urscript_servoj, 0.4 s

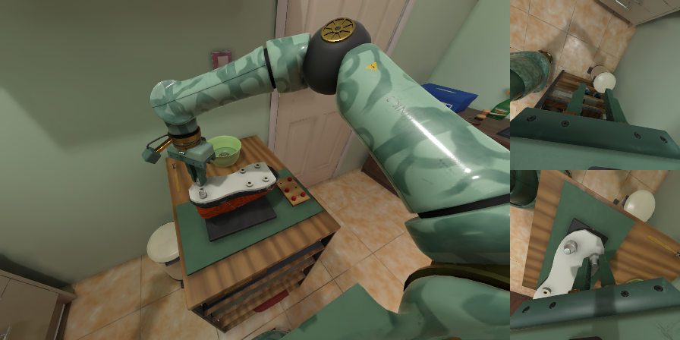R joints 122 10 -120 81 143 -84 135, 523 -44 210, 0 0 -100, 78 63 0, 16. L joints 94 71 -71 104 130 -125 -4, 476 413 261, 13 5 -99, 97 18 14, 34. Torso joints 311. Base. Head -26 43. Camera 151 -37 553, 66 -33 -68, -44 -90 0
servoj([2.1255, 0.1762, -2.0930, 1.4208, 2.4878, -1.4580, 2.3638]) # right
rq_move(218) # right
servoj([1.6453, 1.2397, -1.2382, 1.8101, 2.2643, -2.1871, -0.0711]) # left
rq_move(177) # left
set_torso([0.311])
set_base([0.000, 0.000, 0.0000])
set_head([-0.4584, 0.7440])

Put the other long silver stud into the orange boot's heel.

servoj([2.1638, 0.1556, -2.1434, 1.4160, 2.5332, -1.4224, 2.6298]) # right
rq_move(255) # right
servoj([1.6442, 1.2411, -1.2378, 1.8116, 2.2631, -2.1854, -0.0719]) # left
set_base([0.000, 0.000, 0.0002])
